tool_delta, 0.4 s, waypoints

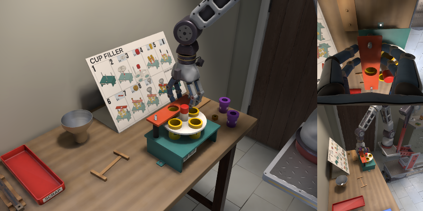R 86 510 812, -1 100 -2, 73 0 -68, 50, tips 19 -33 146, 18 33 146, -18 33 146, -18 -33 146. Base. Camera 657, 0 55 84, 100 1 0

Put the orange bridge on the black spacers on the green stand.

R500500498500500500506t500497500i500503500m500504500r500497500
